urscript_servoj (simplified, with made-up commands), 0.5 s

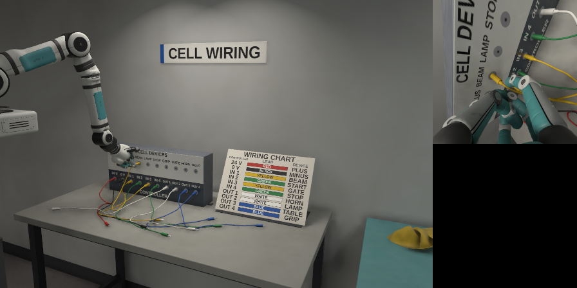R joints 17 60 111 -15 -40 -141, 658 -133 179, 74 -5 -67, -50 62 -60, 21, tips 0 28 98, 13 -4 147, -7 -11 122, -8 11 146, -26 -8 109. Torso joints 953. Base. Camera -724 -1243 643, 89 42 -20, 43 -90 1
servoj([0.2900, 1.0533, 1.9330, -0.2692, -0.6937, -2.4539])
rq_move(221)
set_thumb([0.000, 0.028, 0.098])
set_index([0.013, -0.004, 0.147])
set_middle([-0.007, -0.011, 0.122])
set_ring([-0.008, 0.011, 0.146])
set_little([-0.026, -0.008, 0.109])
set_torso([0.953])
set_base([0.000, 0.000, 0.0000])

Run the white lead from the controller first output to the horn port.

servoj([0.4027, 0.9090, 2.1344, -0.7774, -0.7578, -2.4122])
rq_move(219)
set_thumb([0.000, 0.028, 0.100])
set_index([0.014, -0.004, 0.147])
set_middle([-0.009, -0.013, 0.118])
set_ring([-0.008, 0.011, 0.147])
set_little([-0.026, -0.008, 0.108])
